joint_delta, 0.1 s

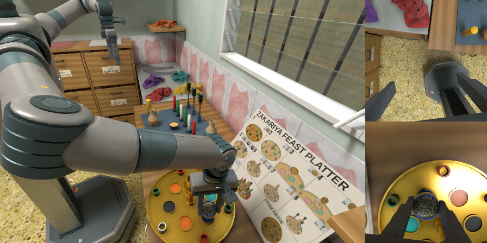R joints 97 84 -124 84 -86 63 -68, 442 -706 57, -1 0 -100, -91 41 1, 51. L joints 112 47 -96 136 -72 86 -93, 416 195 325, 0 0 -100, 0 -100 0, 128. Torso joints 814. Base. Camera 204 -938 633, 42 70 -57, 86 -51 0

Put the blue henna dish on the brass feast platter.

R483491495490509480459490 B500500500
